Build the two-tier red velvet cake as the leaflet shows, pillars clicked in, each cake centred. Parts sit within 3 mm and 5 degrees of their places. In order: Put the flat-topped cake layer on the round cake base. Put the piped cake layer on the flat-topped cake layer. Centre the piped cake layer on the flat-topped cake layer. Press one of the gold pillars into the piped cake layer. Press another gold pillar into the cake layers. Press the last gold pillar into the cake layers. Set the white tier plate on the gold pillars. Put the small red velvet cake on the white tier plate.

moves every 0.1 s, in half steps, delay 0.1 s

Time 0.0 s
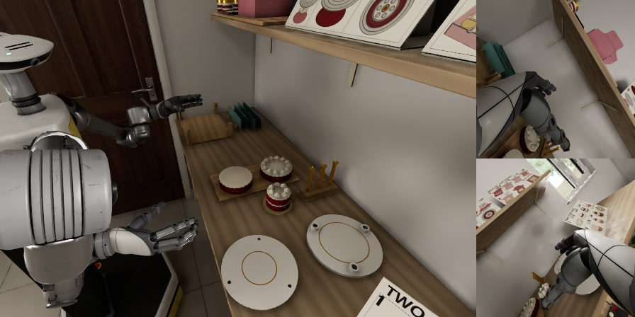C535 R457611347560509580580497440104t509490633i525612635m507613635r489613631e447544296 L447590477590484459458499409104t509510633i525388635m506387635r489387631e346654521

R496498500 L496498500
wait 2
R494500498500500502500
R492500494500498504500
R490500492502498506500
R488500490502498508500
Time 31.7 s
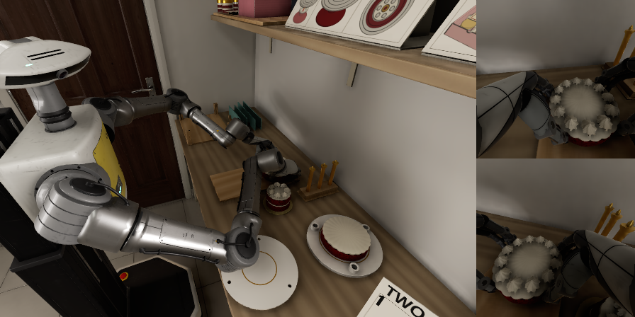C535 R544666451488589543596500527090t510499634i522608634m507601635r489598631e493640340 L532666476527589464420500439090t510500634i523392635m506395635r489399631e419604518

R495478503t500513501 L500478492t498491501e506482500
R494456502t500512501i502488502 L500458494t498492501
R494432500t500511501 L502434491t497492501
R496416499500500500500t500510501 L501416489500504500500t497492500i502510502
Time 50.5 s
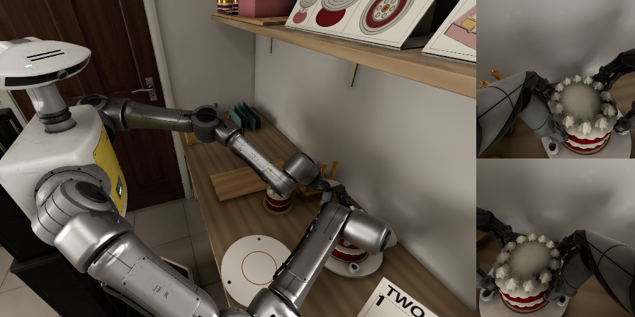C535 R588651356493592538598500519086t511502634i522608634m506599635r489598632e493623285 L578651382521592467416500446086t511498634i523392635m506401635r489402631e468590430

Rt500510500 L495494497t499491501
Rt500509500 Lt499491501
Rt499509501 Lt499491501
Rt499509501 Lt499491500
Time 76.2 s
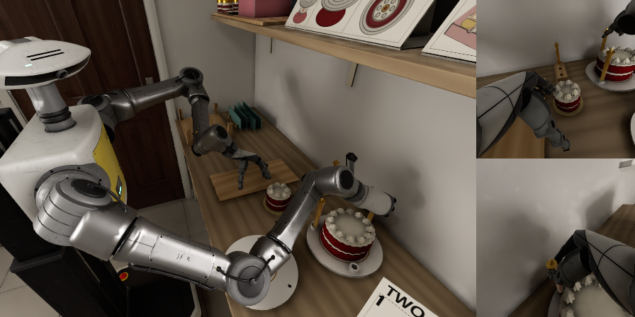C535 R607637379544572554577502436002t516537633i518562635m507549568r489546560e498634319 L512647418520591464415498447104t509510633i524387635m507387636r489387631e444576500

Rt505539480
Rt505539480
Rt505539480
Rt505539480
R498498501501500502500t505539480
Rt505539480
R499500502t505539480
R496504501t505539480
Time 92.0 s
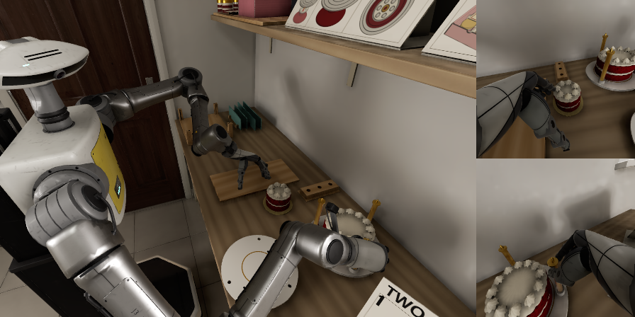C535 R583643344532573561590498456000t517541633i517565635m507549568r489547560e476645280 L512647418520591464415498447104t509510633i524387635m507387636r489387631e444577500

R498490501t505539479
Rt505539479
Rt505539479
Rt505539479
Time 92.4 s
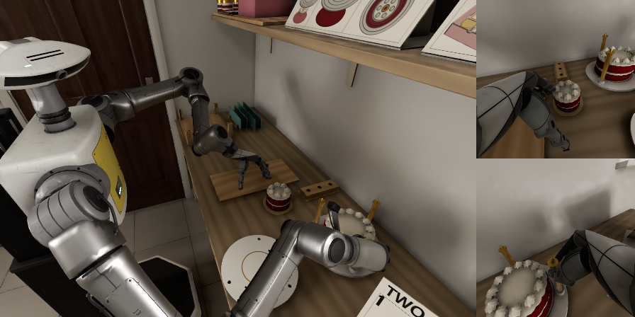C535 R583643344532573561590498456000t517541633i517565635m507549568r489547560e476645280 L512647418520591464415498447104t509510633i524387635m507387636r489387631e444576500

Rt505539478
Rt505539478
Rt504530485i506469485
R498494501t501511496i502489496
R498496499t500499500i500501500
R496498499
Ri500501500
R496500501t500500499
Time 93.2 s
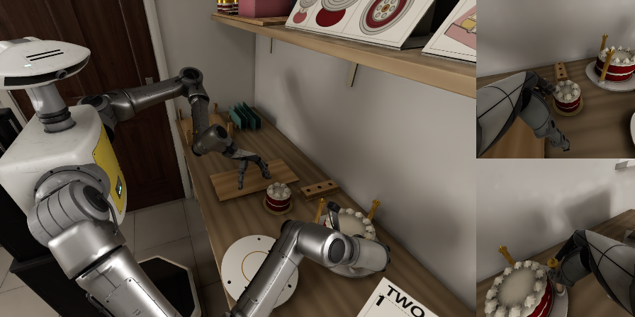C535 R583643344532573561590498456004t517538633i517568635m507549568r489547560e476645280 L512647418520591464415498447104t509510633i524387635m507387636r489387631e444576500

Rt500498500i500502500
Rt499491500i500507500m500499503r500499503
R498498499t498487501i499512500m500497505r500499505
R498496499t497486500i499512500m500499508r500499506
R496494499t498488500i499511500m500499508r500499506
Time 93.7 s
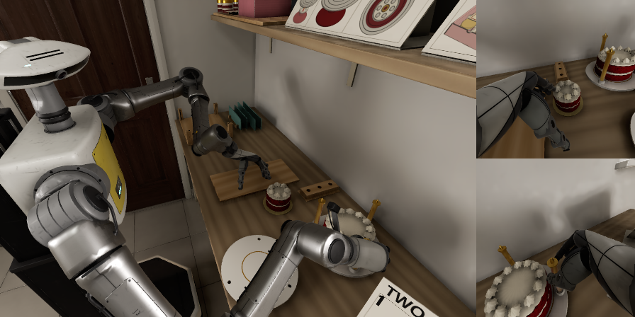C535 R583643344532573561590498456020t515526634i516579635m507546573r489546565e476645280 L512647418520591464415498447104t509510633i524387635m507387636r489387631e444576500

R492486494t498489500i500510500m500501506r500499505e503488489
R490476486t498489500i500511500m500501504r500498504e502484483
R486466477t498489500i500511500r500499503
R484456473t498489500i500511500m500500501
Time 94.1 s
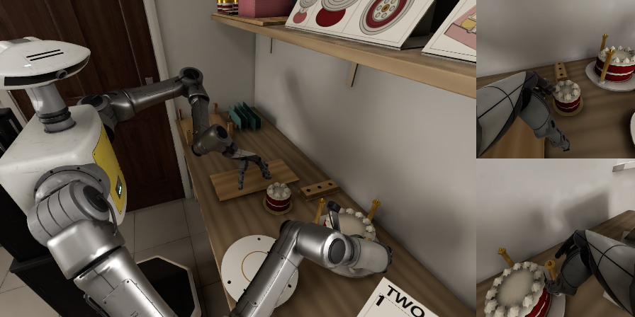C535 R581638341532573561590498456041t512513634i516592635m507547580r489544571e475642276 L512647418520591464415498447104t509510633i524387635m507387636r489387631e444576500

R486446477t498489500i500511500r500500501
R490436484t498490500i500509500
R493438489i500505500
R494446493i500501500
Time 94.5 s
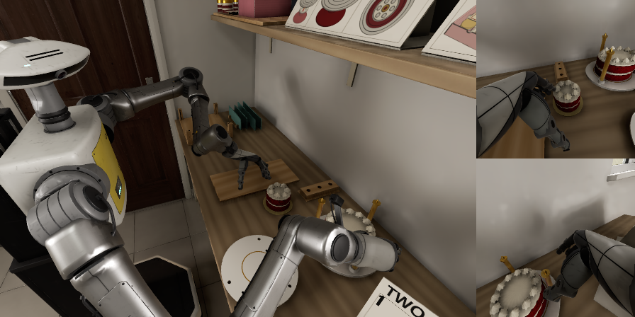C535 R579627337532573561590498456059t510500634i516604635m507547580r489544571e477636273 L512647418520591464415498447104t509510633i524387635m507387636r489387631e444576500

R495468497i500498500
hold
hold
hold
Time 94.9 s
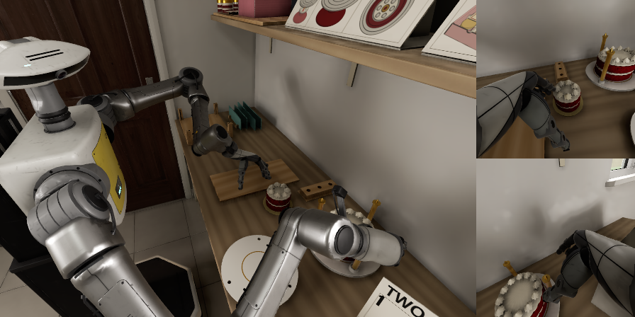C535 R579623336532573561590498456059t510499634i516602635m507547580r489544571e478634272 L512647418520591464415498447104t509510633i524387635m507387636r489387631e444576500

hold
R496490501e502488499 L498492501e501494498
R496478501e502478499 L498480501e501482498
R496466501e502466501 L496466501e502470499
R496456501e503458503 L496456501e500460500
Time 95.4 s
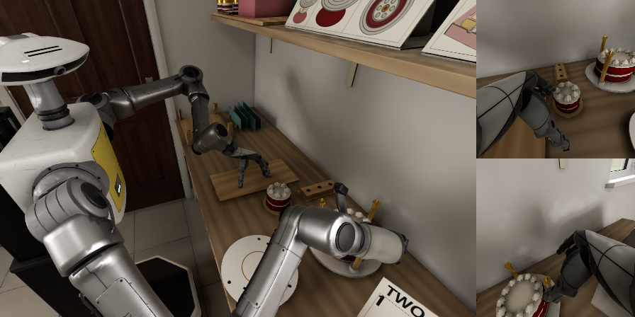C535 R579619336532573561590498456059t510499634i516602635m507547580r489544571e478630272 L512643418520591464415498447104t509510633i524387635m507387636r489387631e444572500

R498444501e505450505 L496446501e500452500
R498440501e507448504 L498442501e500448500
R496446501e505452505 L498446501e500452500
R496450501e505454503 L498450501e500454500
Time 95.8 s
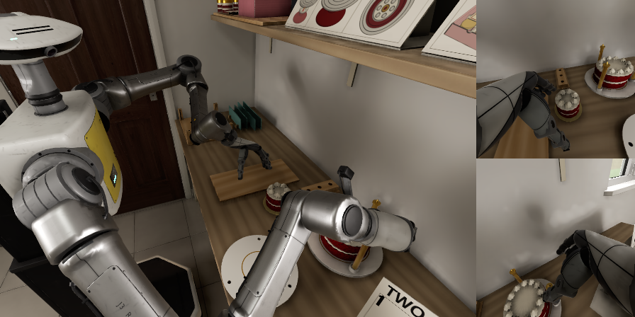C535 R579608336532573561590498456059t510499634i516602635m507547580r489544571e479620272 L512632418520591464415498447104t509510633i524387635m507387636r489387631e444562500

R496456501e503458503 L496458501e500460500
R498458501e503458503 L496458501e502460499
R496458501e503460505 L496458501e502460499
R496456501e503460505 L498458501e502460499
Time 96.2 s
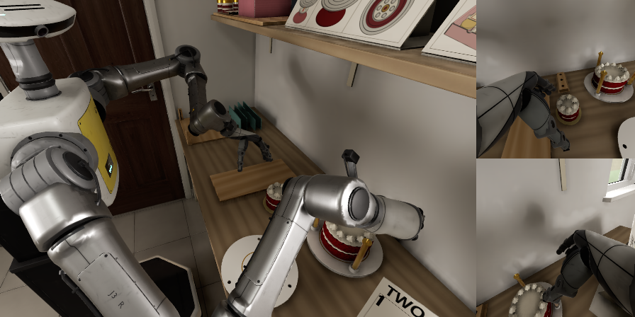C535 R579599336532573561590498456059t510499634i516602635m507547580r489544571e479611272 L512623418520591464415498447104t509510633i524387635m507387636r489387631e444553500

R496456501e503458505 L499458502e502462499
R499454502e503456503 L499454502e500458500
R497454503e503456503 L496454501e502458499
R496456501e503458503 L496458501e502460499
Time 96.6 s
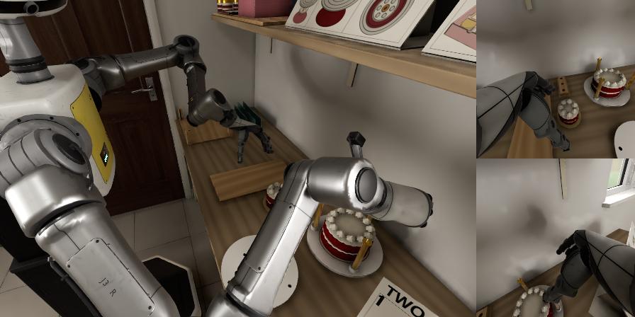C535 R579590337532573561590498456059t510499634i516602635m507547580r489544571e479602272 L512614418520591464415498447104t509510633i524387635m507387636r489387631e444544500

R496462501e501462504 L496464501e501466498
R498474501e499470504 L496476501e503474497
Re499486504 L498488501
hold
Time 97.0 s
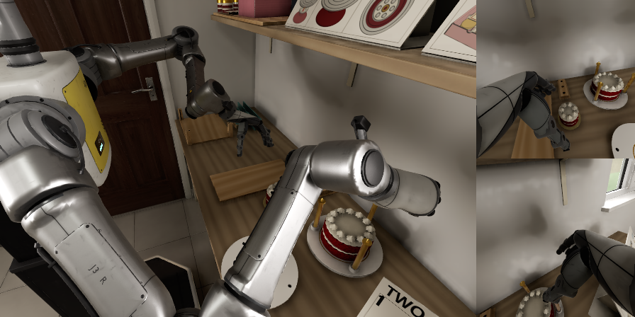C535 R579585336532573561590498456059t510499634i516602635m507547580r489544571e478595272 L512609418520591464415498447104t509510633i524387635m507387636r489387631e444538500

hold
R496494501
hold
hold
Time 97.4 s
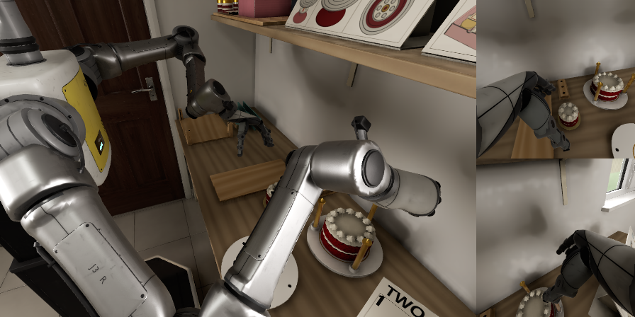C535 R579585336532573561590498456059t510499634i516602635m507547580r489544571e478596272 L512609418520591464415498447104t509510633i524387635m507387636r489387631e444538500

L496498501i499500500m500507500r500501500
Li496500500m499532494r499521500
Li494501500m499557471r499555485
Li493501500m500554452r500563458
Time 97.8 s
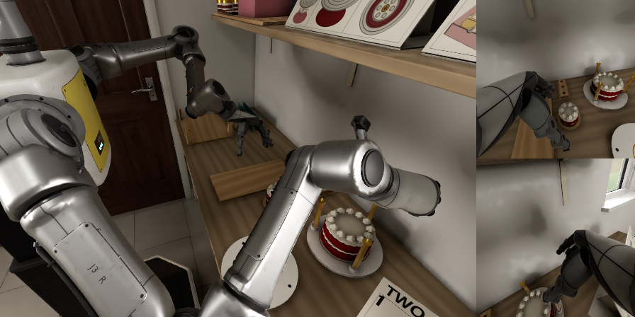C535 R579585336532573561590498456059t510499634i516602635m507547580r489544571e478596272 L512609418520591464415498447090t509510633i521387634m506422628r488412630e444538500

Li496501500m500532456r501544443
Lm501510473r502516456
Lm501503492
Lm500500495
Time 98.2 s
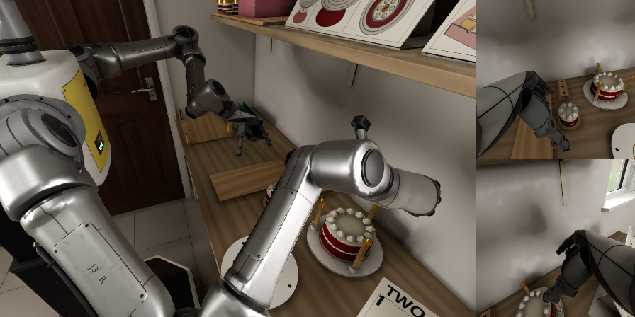C535 R579585336532573561590498456059t510499634i516602635m507547580r489544571e478596272 L512609418520591464415498447073t509510633i517388634m507453583r489457573e444538500

R494500500 L498500499t501495501i500502500
R480516495500498500500 L498508492499506498500t501492501i499505501
R462534491500496500500 L499520482498510499500
R444550486500496500500 L503530472498514499500t501495500i500506500
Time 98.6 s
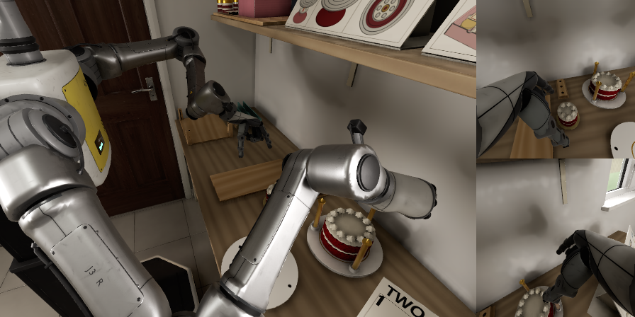C535 R575589335531573561590498457059t510499634i516602635m507547580r489544571e474598269 L512611416519591463413498450064t510503634i516392635m506453580r490457572e445540499

R433560483499494498500 L504534468496516499500t500498501i500505501r500500499
R426566480499492498500 L505540464496520499500t500493501i500509501m500500498r500500497
R424568479500492500500 L504544460495522497500t500499500i500501500m501500500r499500500e512540484
R422572480500494500500 L505548457495522497500t500497500i500503500r499500500
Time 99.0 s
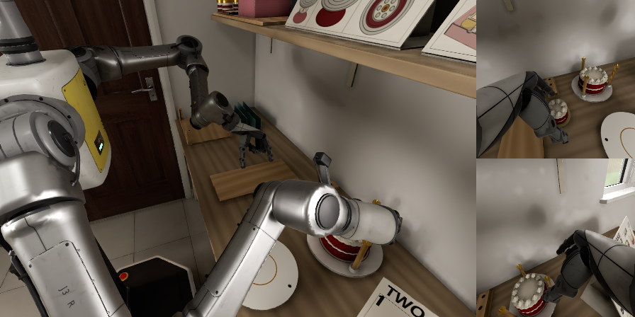C535 R561602331529573562592497461059t510499634i516602635m507547580r489544571e457607263 L513620407514590458407497463055t511498635i516401636m506453579r489457570e447548497

R422572480498494501500 L506548455495522497500t499495500i500505500m500500498r500499498
R421570478496492501500 L506550455493522498500t500502499i500498499m500500501r500500501
R421568476497492503500e412512472 L506550455493524498500i500496499
R421566476495494503500e412506474 L506548453493524498500t499505499m500500502
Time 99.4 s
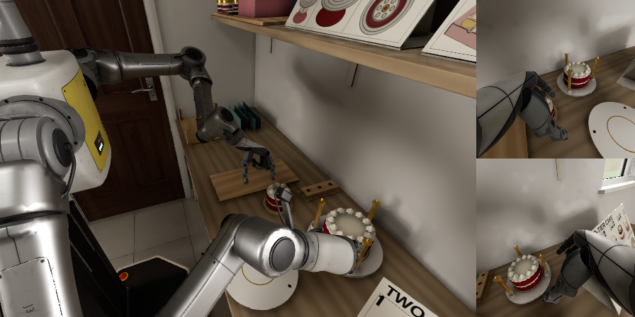C535 R544618327525574562594497465059t510499634i516602635m507547580r489544571e437613257 L515631397507588453402497479056t511499634i516399635m507453580r489457571e450558492

R421566476495494503500 L506548453495522497500i500498500
R419566474493494504500 L506548453495522497500e515538465
R418564472493492506500 L506550453496522499500e515538463
R418562472491492506500 L506546455496520499500e511544464
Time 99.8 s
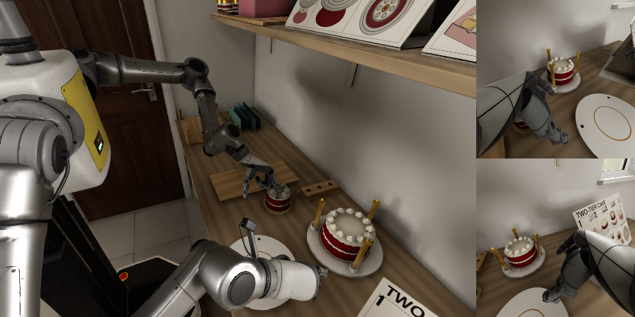C535 R527632321521578559595498470059t510499634i516602635m507547580r489544571e418613253 L516641387500587450400497496060t510501634i516397635m507453580r489457572e453566485

R420562472491494506500 L504546460495518497500e506546467
R422562473491494506500 L503544466495516497500
R429562474491494506500 L501540475496512499500
R441560481491494506500 L502536483498510499500
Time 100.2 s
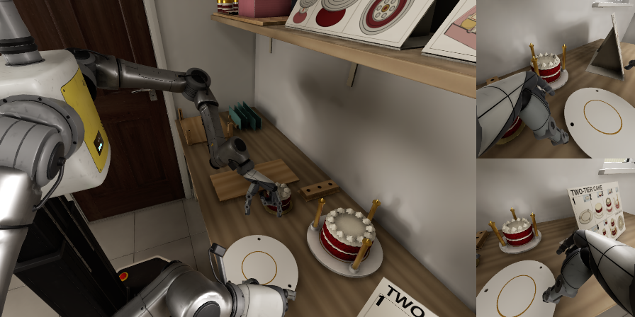C535 R511646315515582555597500474059t510499634i516602635m507547580r489544571e401610251 L517651379494585448400498508060t510501634i516397635m507453580r489457572e454574478

R458556489493496504500 L499532490498508499500
R476544494495498503500 L499526496
R489532499497498503500 L499518498498502499500
R496516501 L498510501
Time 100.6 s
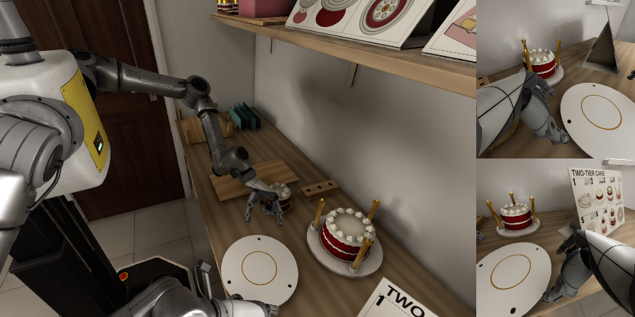C535 R505656313511585552597502476059t510499634i516602635m507547580r489544571e396611252 L517657377492585447401498512060t510501634i516397635m507453580r489457572e453580476

L496502501500500500500
hold
hold
hold
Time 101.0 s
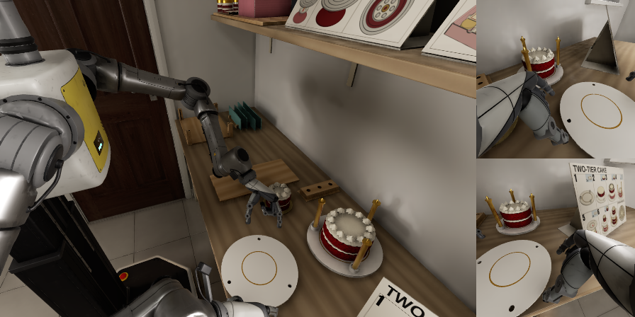C535 R505657313511585552597502476059t510499634i516602635m507547580r489544571e396611252 L517657377492585447401498512060t510501634i516397635m507453580r489457572e452580476

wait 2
R499518502 L500518500
R499540504 L500538500
R499554504 L500552500
R499554504 L499554498e489542476
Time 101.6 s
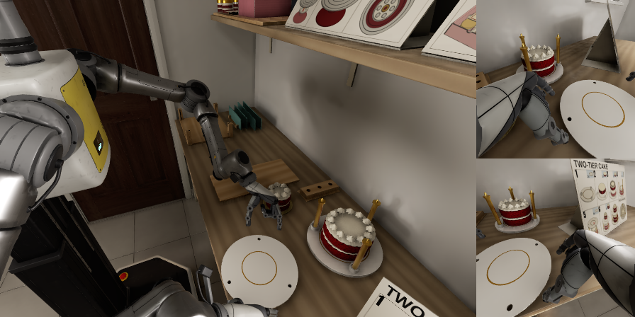C535 R505661313511585552597502476059t510499634i516602635m507547580r489544571e395613254 L517661377492585448401498512060t510501634i516397635m507453580r489457572e452584475

R499546502 L498548499
R499534504 L495534497
R500518515 L495516489
R500504523 L492504479
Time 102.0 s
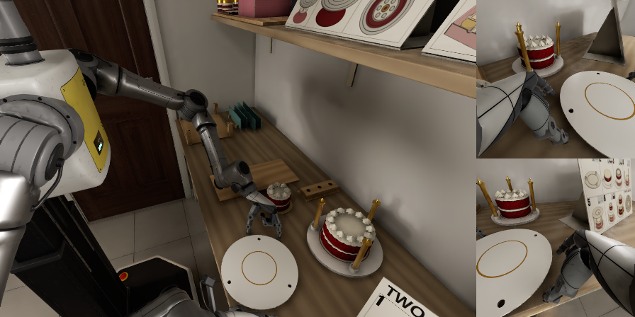C535 R506672314511585552597502477059t510499634i516602635m507547580r489544571e395618260 L517672376492585447401498512060t510501634i516397635m507453580r489457572e449592470

R502498522 L494498479
R501496518 L495496483
R503482510500498500500e516494490 L494482493502498499500
R505464503500494500500 L492464500500494500500
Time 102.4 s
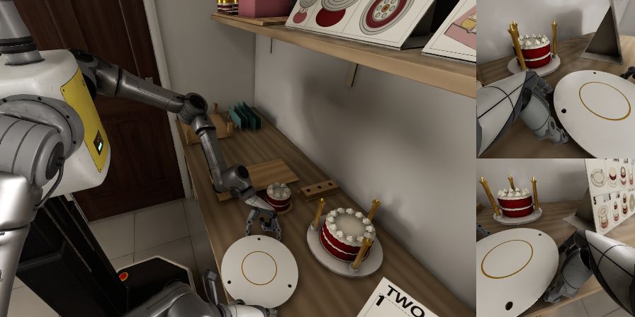C535 R506672318511585552597502476059t510499634i516602635m507547580r489544571e396620261 L517672372492585448401498512060t510501634i516397635m507453580r489457572e450592468

R513446503500490500500 L493446504500490500500
R524434506499486498500 L498436507500488500500e512462520
R545428513499482498500i501500500 L508428512500484500500e515454519
R561426519500478500500t500501500 L517428518500480500500e515454517
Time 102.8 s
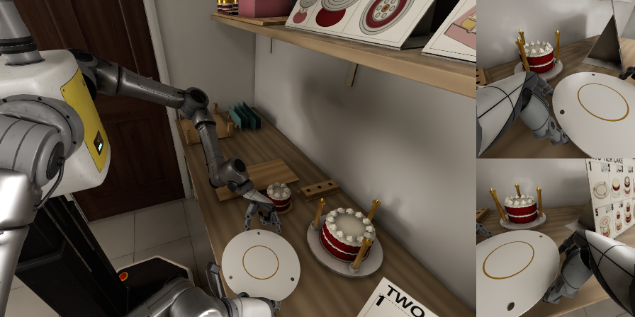C535 R511661319507585552599501484060t510499634i516603635m507547580r489544571e407612252 L516661373496585447400498504060t510501634i516397635m507453580r489457572e451585473

R575428523500476500500 L529428523500478500500e516454512
R582430528500476500500 L536432526500478500500e517454508
R585432531500478500500 L538434525500476500500e516456504
R585432531500478500500 L538434525500476500500t500499501i501501501e516456500
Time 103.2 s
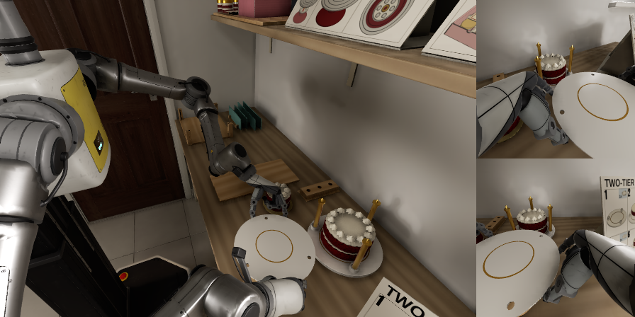C535 R527647324498585553600502501060t510499634i516603635m507547580r489544571e433598245 L524647378505585448401498488060t510501634i516397635m507453580r489457572e454576476

R583432532502476499500 L537432523500476500500e516456498
R583432532502476499500 L537434521500478500500e514462496
R584432533499478498500i501499501 L537434521500478500500e516460491
R582434534499478498500 L536434519500476500500t500495501i501505501m500500498r500500498e516458490
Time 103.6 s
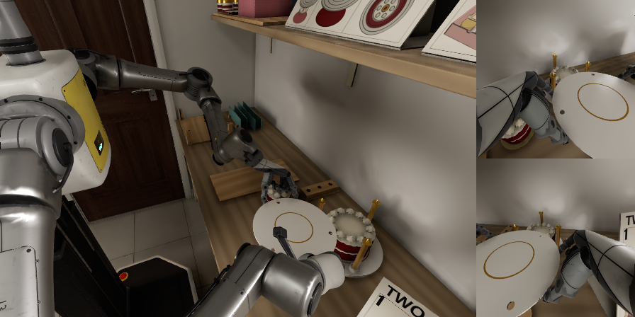C535 R545633330488585552598502519060t510499634i516603635m507547580r489544571e457583247 L532633383514585449404498471060t510501634i516396636m507453580r489457572e457568476

R575438534499478498500i501498501 L536438517500478500500t500493500i501507501m500500496r500500497e517460485
R567442532500480500500i501498500 L533444514502480499500t500494500e514464484
R553452527500486500500t500504500 L526452512501484498500t500495500m500500497r500500497e512474484
R539462521499490498500t500508501i500493501m500500497r500500497 L519464509499488498500t500495500i501506500m500500497r500500497e509482487
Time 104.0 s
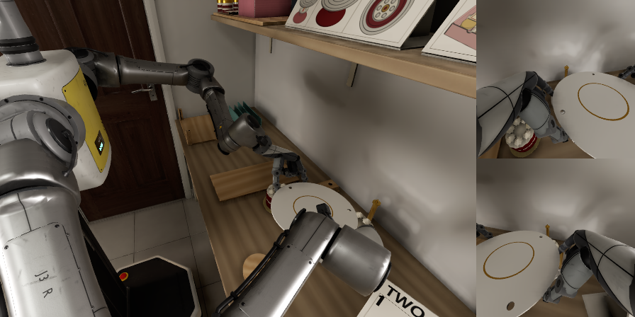C535 R561621336480585550594502533060t510499634i516603636m507547580r489544571e473577255 L540622387521585452410498457056t511498634i516399636m507453577r489457569e459560474

R518480514499494498500t500508501 L509478504t500495500m500500497r500500497
Rt500504501i500495501m500500496r500500497 L502488499500498500500t500495500m500500497r500499497
R495500503500500500500t500502500i501498500m500500497r500500497 Lt500498500i501503500m500500497r500499497
R494500502t500501500m500500497 Lt500499500i501501500m500500499
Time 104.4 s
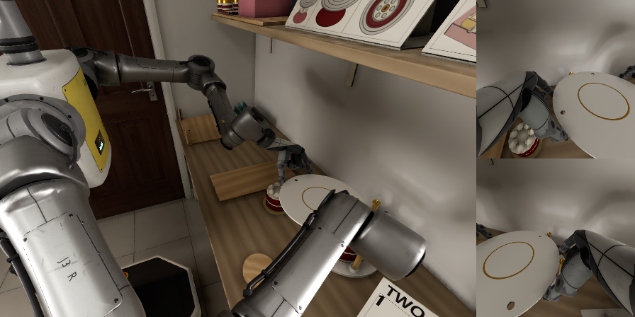C535 R566618338479585549593502537056t511502634i515601636m507547576r489544568e476577258 L543618388524585453412498453054t511497634i516401636m507453573r489456565e460559473

Rt500504500i501496500r500501498 Lt499500500m500500501r500499500
Rt500503500i501497500 L498498499i500500501m500500502r500500502
Rt500501500i501499500 Lt499500500m500500503r500500503 B500499500
Rm500500501r500500501 Li501500500m500500503r500501503 B499493505
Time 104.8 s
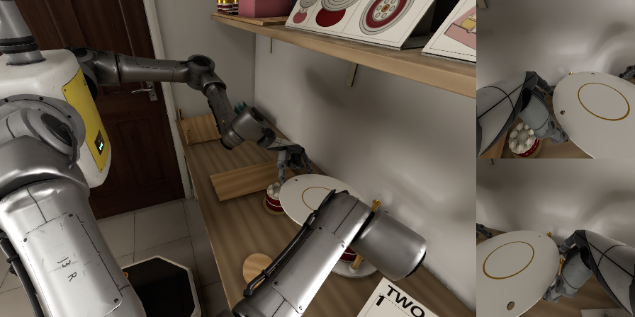C535 R566618338479585549593502537056t511502634i516601635m507547574r489545566e476577258 L543618388524585453412498453057t511499634i516399636m507453574r489456566e460559473

Rm500500502 Lt500497500i501503500m500500503r500501503 B499482513
Rt500501500i501500500r500499502 B498469521
R499502494t499500500m500500502 Lt500501500i501500500m500500502 B497459528
Rm500500502r500500502 Li500499500r500500501 B497451533
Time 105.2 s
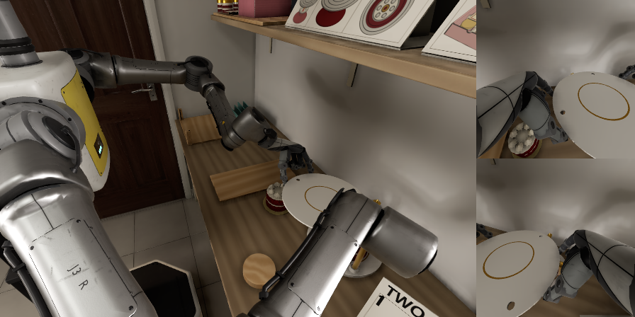C535 R571618339476585547591502542057t510501634i516602635m507547576r489544568e486577253 L545618387526585454415498448056t511498634i516399635m507453577r489457568e458559467

B497447536
Rr500500501 B497448536
Rm500500501 B497452533
Rr500500501 Lm500500501r500500501 B497459528
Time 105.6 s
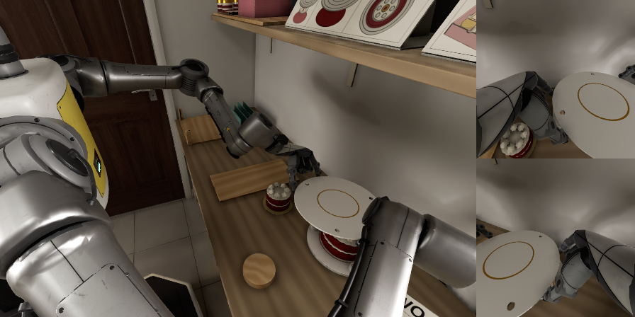C535 R581618338471585545586502551058t510500634i516602635m507547578r489544569e505577245 L551618383531585457420498440058t510500634i516398635m507453578r489456569e455559455

Rr500500501 B498470521
B499483512
hold
hold
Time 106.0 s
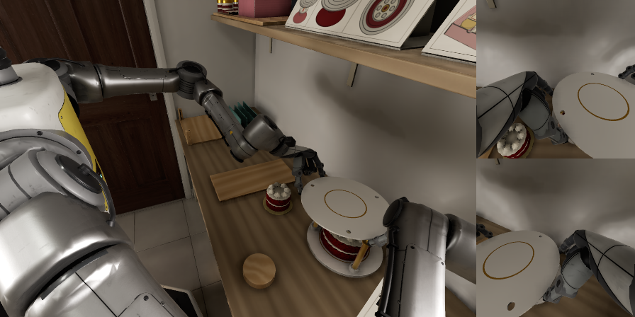C535 R585618338469585544584502555058t510500634i516602635m507547578r489544570e513577242 L553618382532585458423498436058t510500634i515398635m507453579r489456570e454559450

hold
Rm500500501
hold
hold
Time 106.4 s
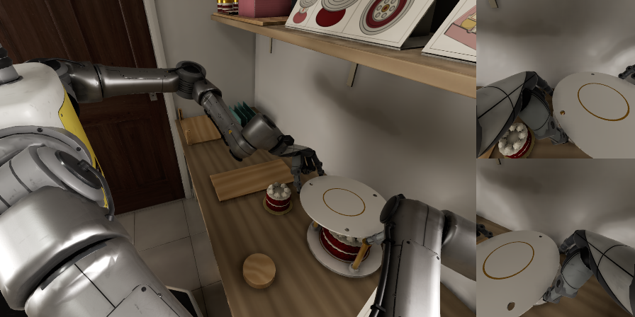C535 R585618339469585543584502555058t510500634i516602635m507547579r489544570e513577242 L553618383533585458423498436058t510500634i516398635m507453579r489456570e454559450

hold
hold
R513500513500496500500 L504502506500496500500
R532506524500490500500 L515506511500490500500
